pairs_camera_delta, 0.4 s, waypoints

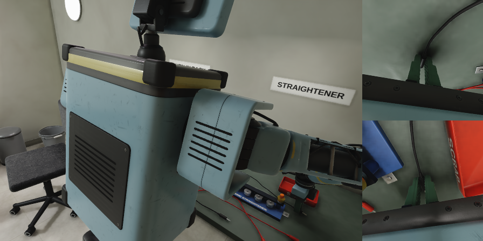R 483 364 817, 0 94 33, 75 -22 63, 10. L 162 237 1050, -35 90 27, 36 39 -85, 10. Base. Camera 641, 7 -91 -40

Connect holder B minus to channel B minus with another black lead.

R: position x=-2 y=-10 z=-2 rotation rx=+0.1 ry=-0.9 rz=-0.4 grip=-10 | L: position x=-1 y=-10 z=-2 rotation rx=+0.0 ry=+2.1 rz=+0.8 grip=-10 | base forward=+0 left=+0 turn_left=+0.0
